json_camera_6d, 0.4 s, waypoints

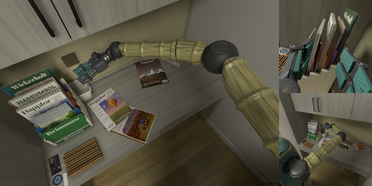R -303 -88 769, -81 59 -4, -51 -67 54, 55. Base. Camera 909, -7 -56 -83
{"arm": {"position": [-0.303, -0.088, 0.769], "rotation": [-0.291, -0.454, -0.842, -0.514, -0.668, 0.538], "gripper": 0.055}, "base": [0.000, 0.000, 0.000]}

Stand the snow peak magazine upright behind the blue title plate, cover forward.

{"arm": {"position": [-0.273, -0.095, 0.803], "rotation": [-0.325, -0.539, -0.777, -0.422, -0.653, 0.629], "gripper": 0.015}, "base": [0.000, 0.000, 0.000]}
